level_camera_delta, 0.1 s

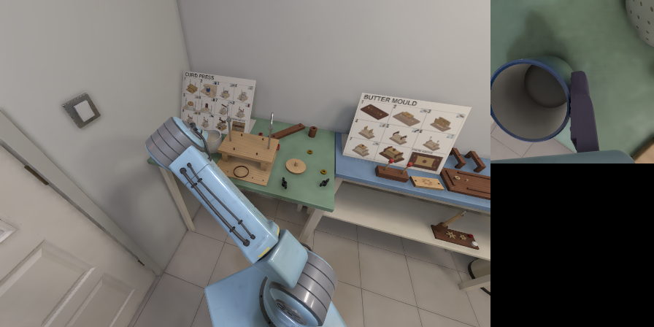R -241 633 675, -24 87 44, 88 0 48, 72. Base. Head -23 46. Camera 676, 0 72 70, 100 0 0

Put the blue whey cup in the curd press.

R500500500500500500460 B500500500
